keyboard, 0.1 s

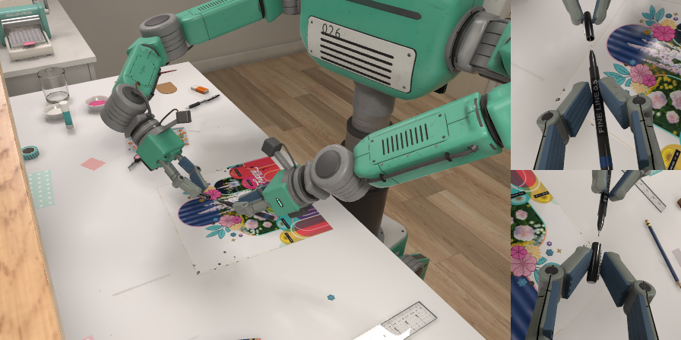R -111 555 709, 68 55 -49, -42 -26 -87, 11. L -23 555 661, -73 59 36, 44 0 90, 9. Base. Camera 682, 0 58 81, 100 0 0

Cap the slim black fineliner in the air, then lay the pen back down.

R> x11 L> x9
